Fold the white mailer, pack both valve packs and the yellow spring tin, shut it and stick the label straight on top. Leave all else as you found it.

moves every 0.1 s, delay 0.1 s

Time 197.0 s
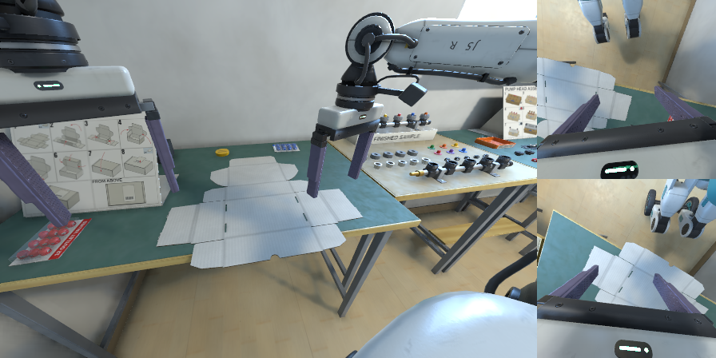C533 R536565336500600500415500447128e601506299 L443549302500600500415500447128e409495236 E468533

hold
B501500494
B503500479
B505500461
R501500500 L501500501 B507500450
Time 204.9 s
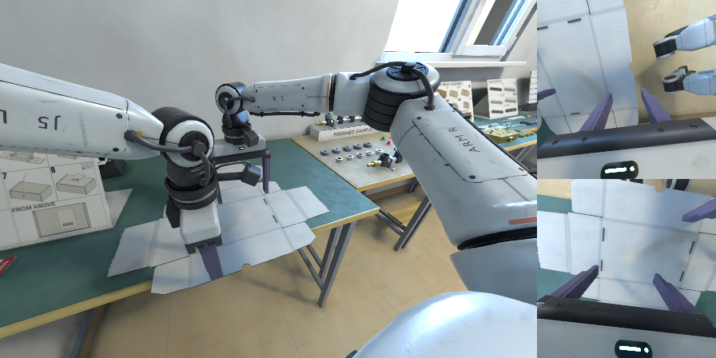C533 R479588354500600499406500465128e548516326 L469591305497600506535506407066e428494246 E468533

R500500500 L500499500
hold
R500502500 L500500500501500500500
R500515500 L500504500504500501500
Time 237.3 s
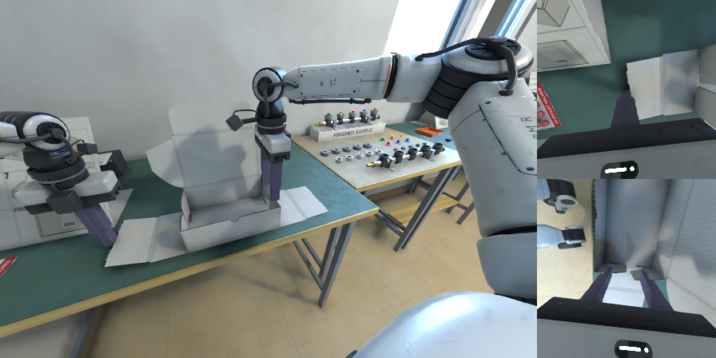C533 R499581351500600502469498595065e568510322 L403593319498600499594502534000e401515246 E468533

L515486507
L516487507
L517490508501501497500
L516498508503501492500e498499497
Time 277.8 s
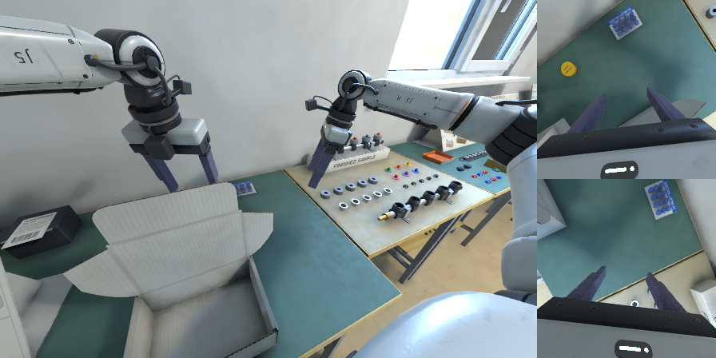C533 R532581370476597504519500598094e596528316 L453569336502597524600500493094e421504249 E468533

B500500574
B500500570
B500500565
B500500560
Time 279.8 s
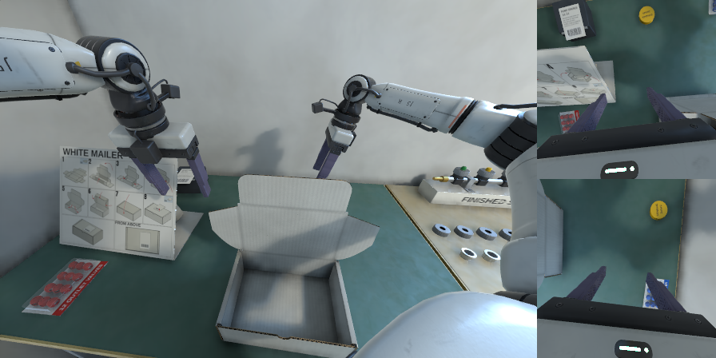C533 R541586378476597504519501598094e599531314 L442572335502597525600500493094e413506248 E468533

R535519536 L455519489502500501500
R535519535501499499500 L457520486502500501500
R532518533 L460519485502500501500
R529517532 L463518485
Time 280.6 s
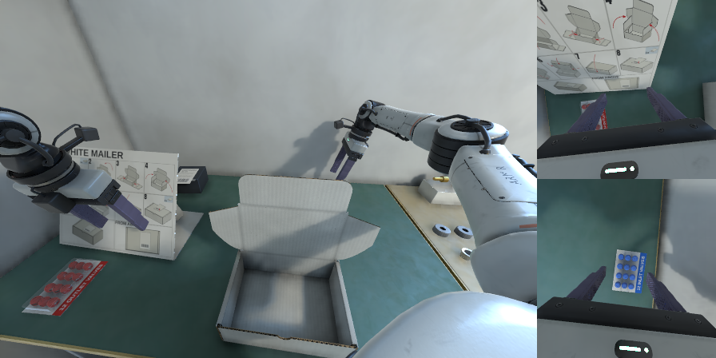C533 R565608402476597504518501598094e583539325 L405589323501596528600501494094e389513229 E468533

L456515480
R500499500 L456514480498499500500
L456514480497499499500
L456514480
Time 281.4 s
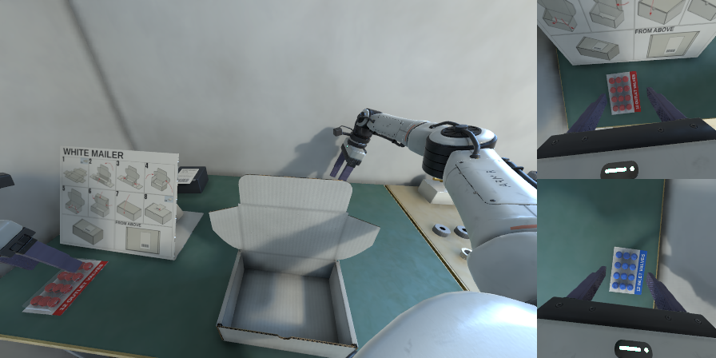C533 R565609403476597505518500598094e584539325 L373608308502597524600500494094e379525219 E468533

hold
L500499500
hold
hold
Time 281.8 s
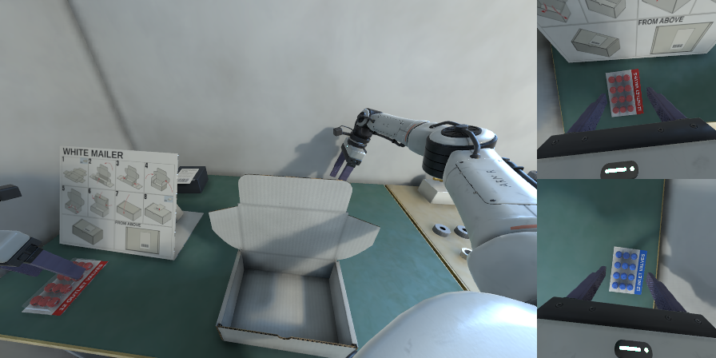C533 R565609403476597505518500598094e583539325 L373609308501597524600500494094e379526219 E468533

hold
L500499500
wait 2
R500502500 L500501500
R500511499500499500500 L496507500
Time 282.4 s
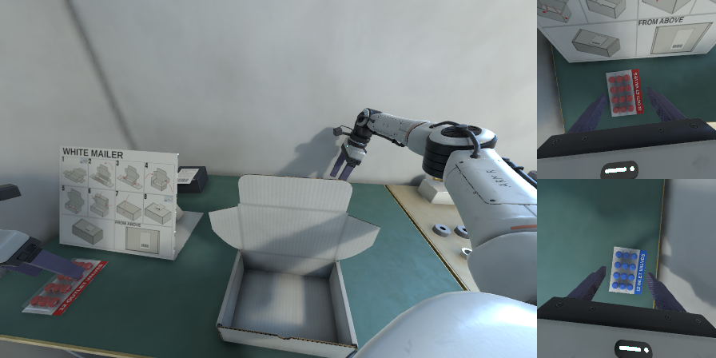C533 R565609403476597504518500598094e583539325 L373609308501597524600500494094e379526219 E468533

R500521498500498501500 L493513500500501500500
R500525499 L493516500
R501523500500499500500 L494517500
R500514499 L496518500
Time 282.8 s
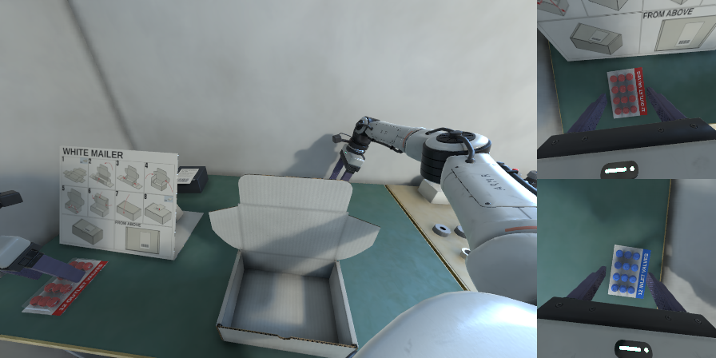C533 R565618402476597504516500599094e583544325 L370615308502597524600500493094e378530220 E468533

L499517500
L500510500
hold
hold
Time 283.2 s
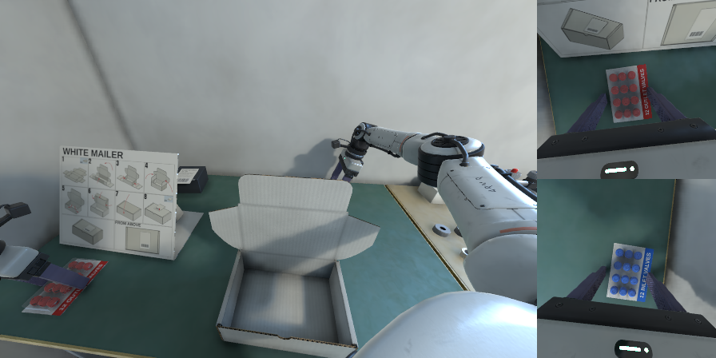C533 R565621402476597504516500599094e583544325 L369621308502597524600500493094e378532221 E468533

R500500500500500500468 L500499500500501500468
hold
L500500500
hold
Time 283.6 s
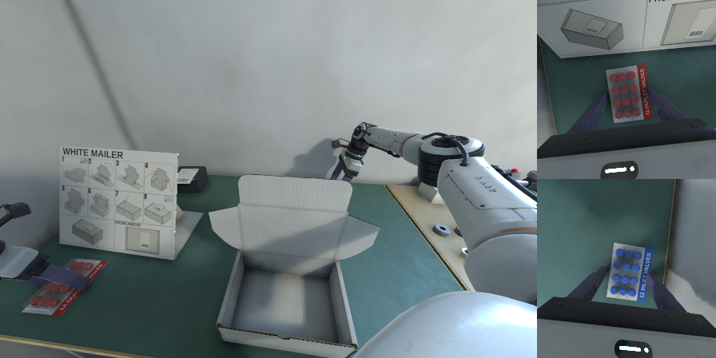C533 R565621402476597504516500599088e583544325 L369620308502597524600500492094e378532221 E468533

hold
R500500500500500500492
R500499500 L500499500
R500491500 L500491500500500500492
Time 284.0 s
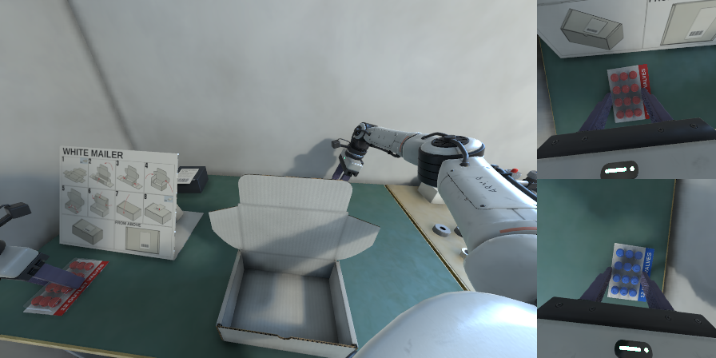C533 R565620402476597504516500599067e583544325 L369620308502597524600500492067e378532221 E468533

R500479500e500487500 L500479500
R500465500 L500465500
R500457500 L500457500
R501472500 L500471499
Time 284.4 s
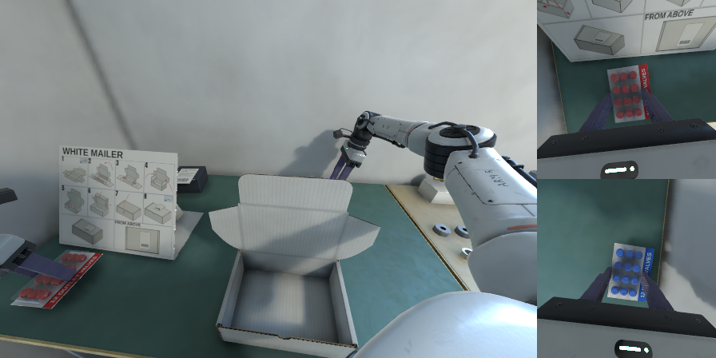C533 R565606402476597504516500599067e584537325 L369606308502597524600500492067e379526219 E468533

R500491500
L500501501
hold
R498498498
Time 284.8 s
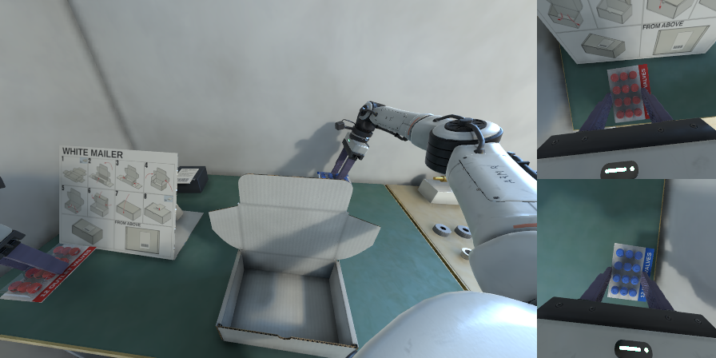C533 R565604402476597504516500599067e583536325 L369604308502597524600500492067e379525218 E468533

R489485489501497500500
R479471479502495499500
R474464474502494499500
R473464473502493499500
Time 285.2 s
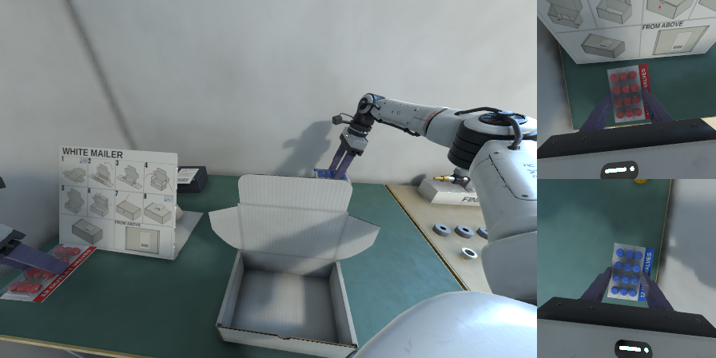C533 R557593395477597506510497599067e593531319 L369604308502597524600500492067e379525219 E468533

R473465472502493499500 L500500500
R473464472501493499500
R472463473501493499500
R472464473502493499500
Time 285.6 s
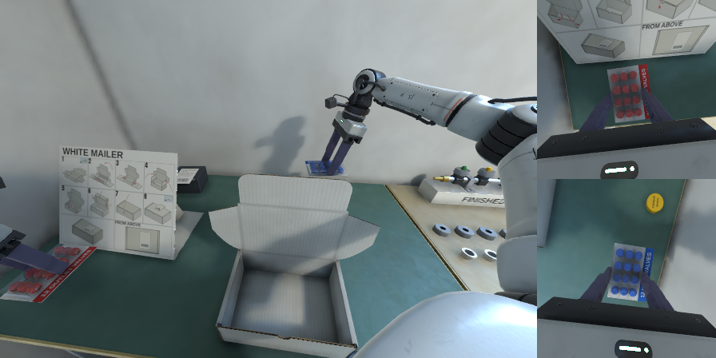C533 R545577383479597507499493600067e597527315 L369604308502597524600500492067e379525218 E468533

R472465472502493499500
R473465472502492499500e496484498
R472465471502491499500e494482498
R472466470502491498500e492483499
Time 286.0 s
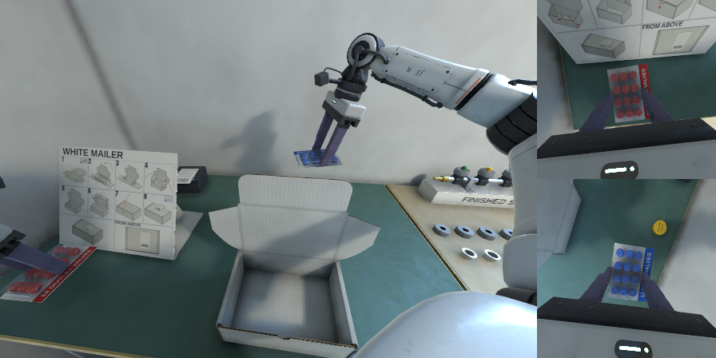C533 R533562370480598509487488598067e596521313 L369604308502597524600500492067e379525218 E468533

R473468469502491498500e490483500
R473468469502490498500e488481500
R473468468502490498500e486480500
R473469468502490498500e484479499
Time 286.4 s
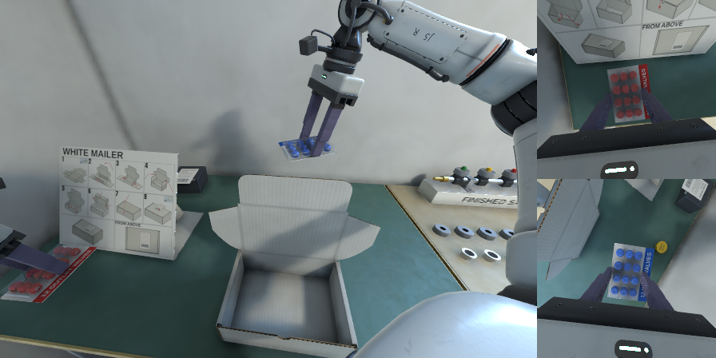C533 R521548356482598510472485595067e591513313 L369604308502597524600500492067e379525218 E468533

R472471467502488498500e483479498
R473472465503487497500
R473474463503486497500
R474477461503485496500
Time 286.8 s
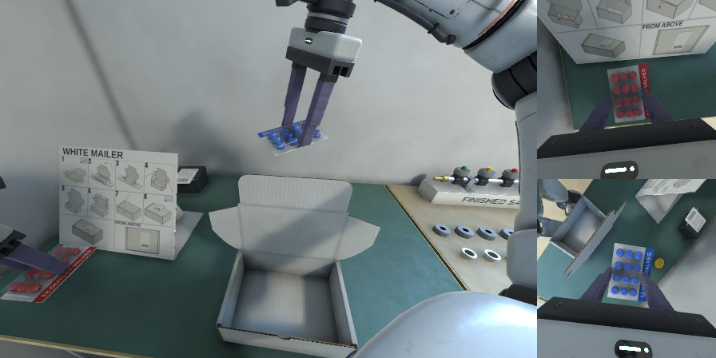C533 R509535341485598511454483587067e583504312 L369604308502597524600500492067e379525218 E468533

R475480460503483496500
R475484458503481495500e478479493
R477492455503478494500e479481493
R480499453502475493500e480485494
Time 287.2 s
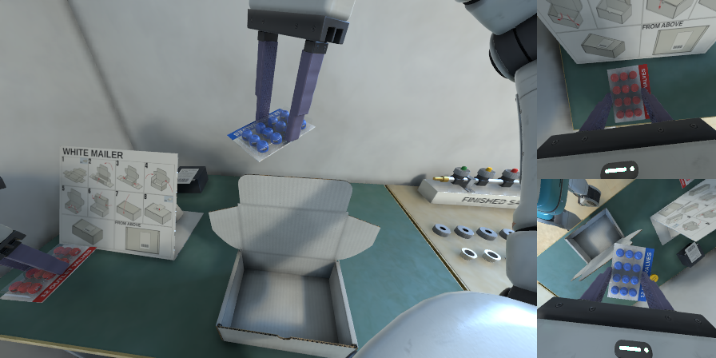C533 R498528322489599513429483568067e573495309 L369604308502597524600500492067e379525218 E468533

R484508453502473493500
R487515453502472493500
R490522454501471492500
R493527455500470491500
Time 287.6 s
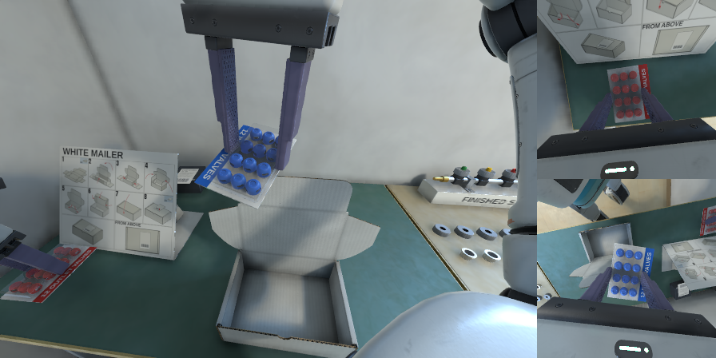C533 R492534300496599514405492531067e564491309 L369604308502597524600500492067e379525218 E468533

R494530457499468491500e478498503
R496531459498466490500e474500503
R498533466496464490500e472506508
R500534475494462490500e473513513
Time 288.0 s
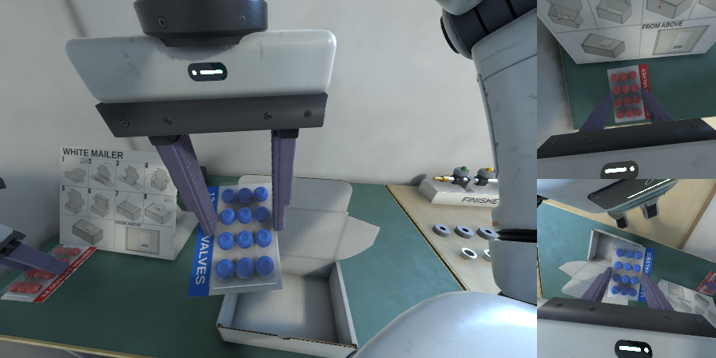C533 R490548283505599512402507479067e553491311 L369604308502597524600500492067e379525219 E468533

R507536490493461490500e481522519
R514539504493461490500e491531524
R519541512492461490500e499536525
R522543515491461491500e504539523
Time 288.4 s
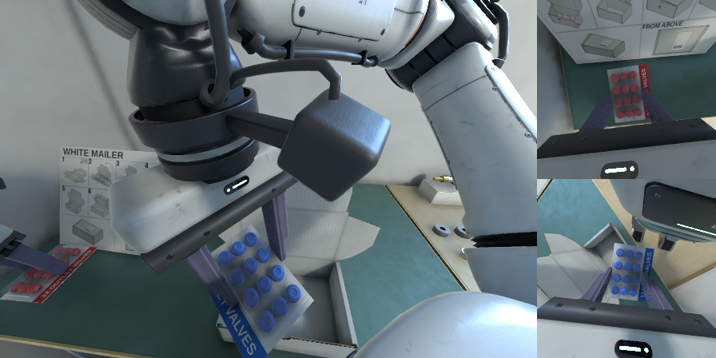C533 R496566282515599506434515426067e548504320 L369604308502597524600500492067e379525218 E468533

R523544515491462491500e508540522
R523544516492464492500e509539518
R518544519494472494500e511536514
R513542521496483497500
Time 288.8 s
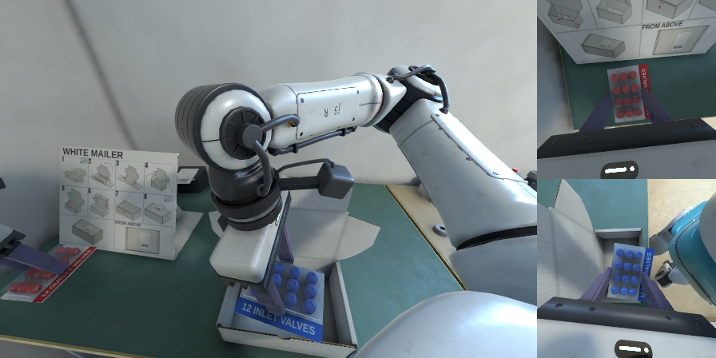C533 R505586290524597504482508402067e552521328 L369604308502597524600500492067e379525218 E468533

R507526514498492499500
R502509505
hold
hold
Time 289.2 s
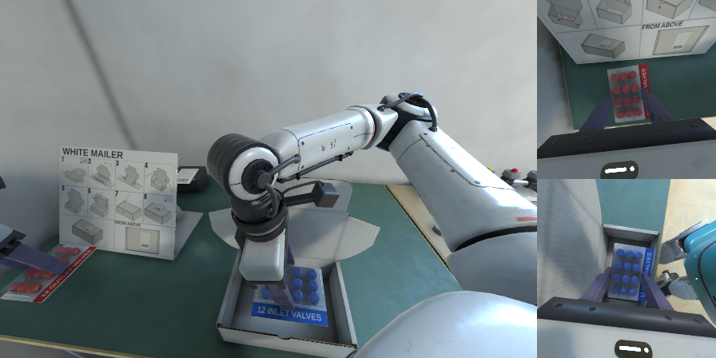C533 R507593294524597504489507401067e555527330 L369604308502597524600500492067e379525218 E468533

hold
hold
R499499500
R499498500
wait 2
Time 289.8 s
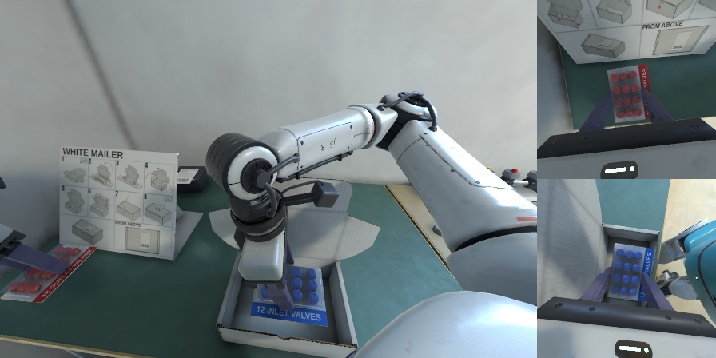C533 R507592294524597504489507401067e555527330 L369604308502597524600500492067e379525218 E468533

hold
R500514503500501499500
R500528506
R500533504
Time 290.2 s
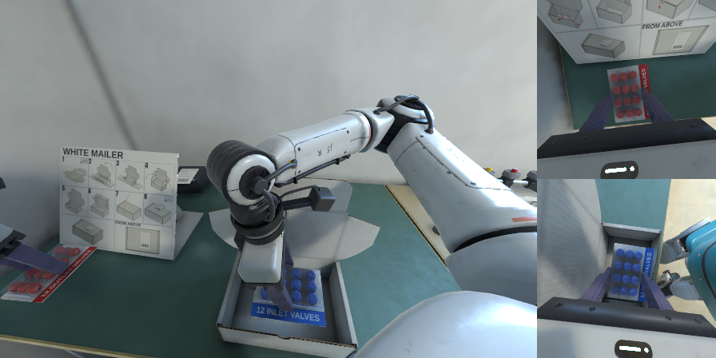C533 R507598295526597503488507401067e554530331 L369604308502597524600500492067e379525218 E468533

R500532501e497514502
R500532500
R500532500
R501529500
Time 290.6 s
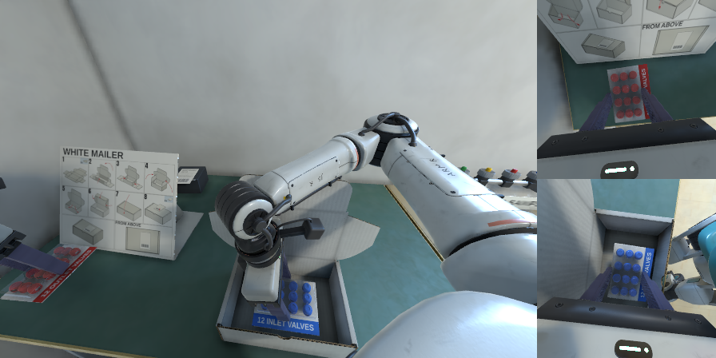C533 R506612296524597504488508401067e553537333 L369604308502597524600500492067e379526219 E468533

R504528499499500499519
R501514501
R501504500
hold
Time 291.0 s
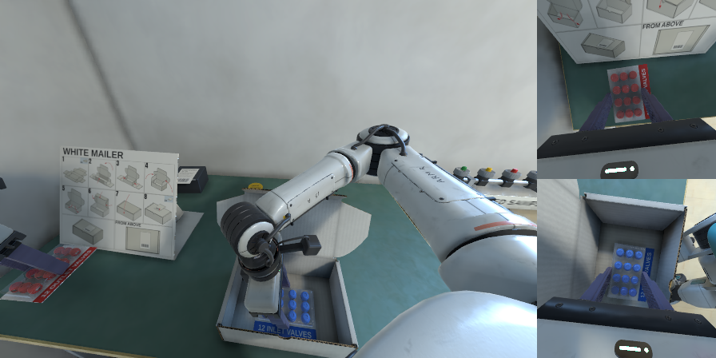C533 R506619295525597504488507401085e553541332 L369604308502597524600500492067e379525219 E468533

hold
hold
R500498500
R498487500
R496473499
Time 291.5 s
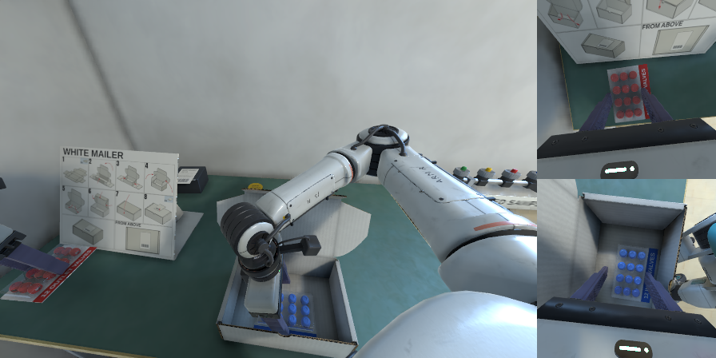C533 R506618295525597503488507401086e552540332 L369604308502597524600500492067e379525218 E468533

R497462495
R500457491e497473496
R502455489
R502458490
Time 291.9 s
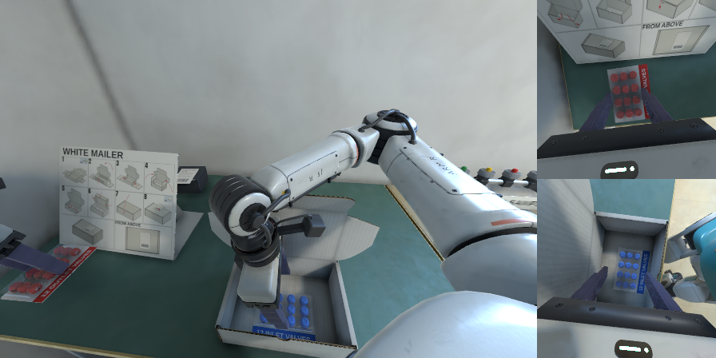C533 R506601292525597504488507401086e552529330 L369604308502597524600500492067e379525218 E468533

R501475494
R500492498
hold
hold
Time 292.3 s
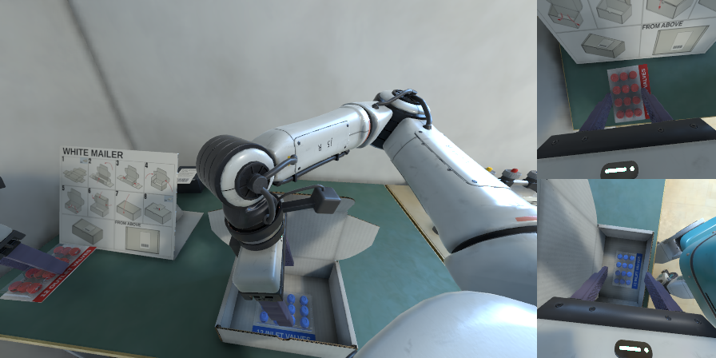C533 R506591290525597504488507401086e551526330 L369604308502597524600500492067e379525218 E468533

hold
hold
hold
R500501500
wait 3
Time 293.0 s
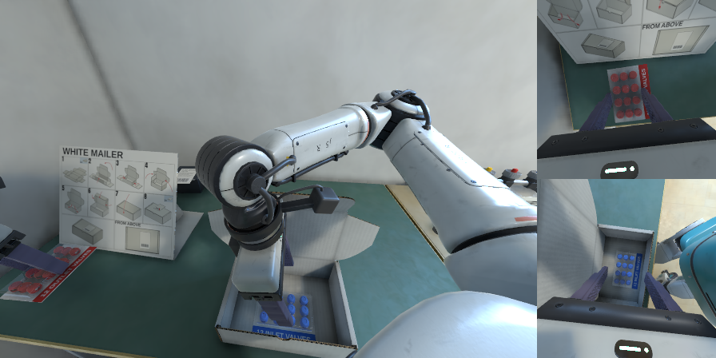C533 R506592290525597504488507401086e551526330 L369604308502597524600500492067e379525218 E468533

R500499495 L519496490500504500500e498492489
R499498489 L537493479500509501500e497485479
R498498486 L543491475500511501500
R499498487 L544492475499512500500
